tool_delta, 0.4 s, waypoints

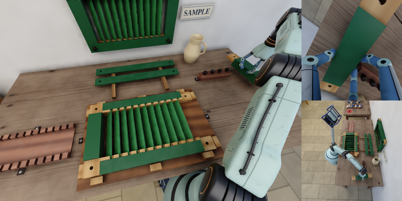R 583 448 530, 0 100 1, -94 0 -34, 56, tips 0 -50 147, 21 20 144, -21 20 144. Base. Head -11 56. Camera 517, 0 83 56, 100 0 0

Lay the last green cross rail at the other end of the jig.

R520569454500501502490t500509499i508495501m494493501
